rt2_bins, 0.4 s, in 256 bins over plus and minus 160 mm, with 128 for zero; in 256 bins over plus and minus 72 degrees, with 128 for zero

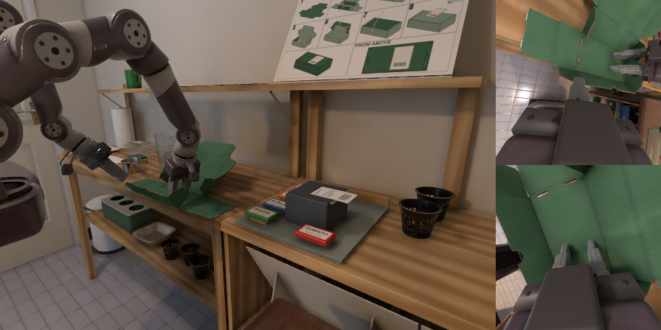R 502 -45 819, 6 42 -90, 99 -14 0, 35. L 400 103 869, 59 -29 -75, 1 -93 37, 0. Base. Camera 10 -759 1134, 73 63 -27, 64 -76 -3

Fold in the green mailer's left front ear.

0 128 128 128 128 128 128 160 113 135 98 128 125 130 255 128 128 128
